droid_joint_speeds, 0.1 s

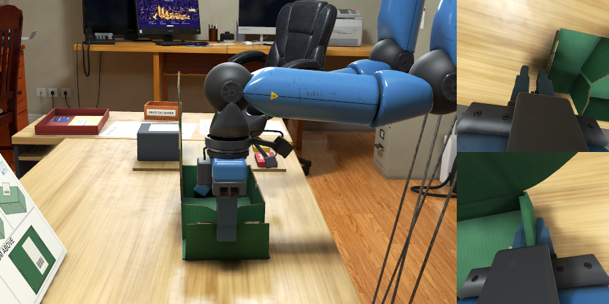R joints -18 -1 83 -13 -50 23, 526 -106 26, 56 1 -83, 2 -100 0, 14. L joints 2 9 85 0 -94 -1, 492 230 68, 0 1 -100, 2 -100 -1, 16. Torso joints 791. Base. Camera 542 1072 421, -6 -96 -26, -100 5 2

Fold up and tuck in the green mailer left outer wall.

[0.00, 0.00, 0.00, 0.00, 0.00, 0.00, 0.88, 0.00, 0.00, 0.00, 0.00, 0.00, 0.00, 0.83, 0.000, 0.000, 0.000, 0.00]
